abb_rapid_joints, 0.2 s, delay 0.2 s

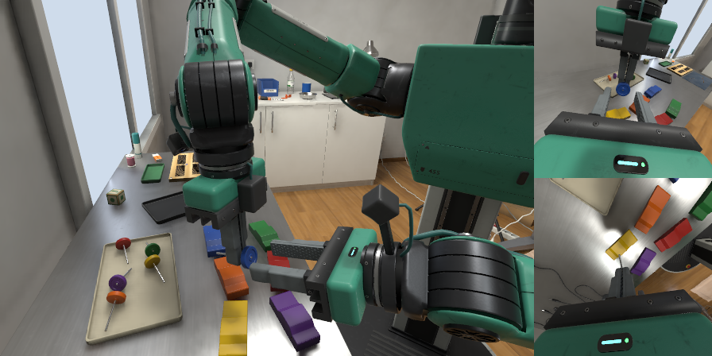R joints -55 138 47 99 118 -68 -53, 602 -265 975, -1 8 -100, -100 -8 1, 2. L joints 68 14 -76 89 -78 26 -35, 599 -212 985, 8 -97 -25, -100 -9 0, 44. Torso joints 577. Camera 862 -51 1238, -77 -49 -41, -55 84 2
T_ROB_R: MoveAbsJ [-55.1,138.0,47.3,98.6,117.9,-67.5,-53.4], vmax, fine, tool0;
T_ROB_R: g_MoveTo 1.8;
T_ROB_L: MoveAbsJ [68.4,14.3,-75.8,88.9,-77.8,26.1,-34.7], vmax, fine, tool0;
T_ROB_L: g_MoveTo 43.6;
Set_torso [577.1];

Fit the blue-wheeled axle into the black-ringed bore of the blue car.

T_ROB_R: g_MoveTo 0.0;
T_ROB_L: MoveAbsJ [67.8,11.2,-76.1,86.0,-78.2,25.3,-35.7], vmax, fine, tool0;
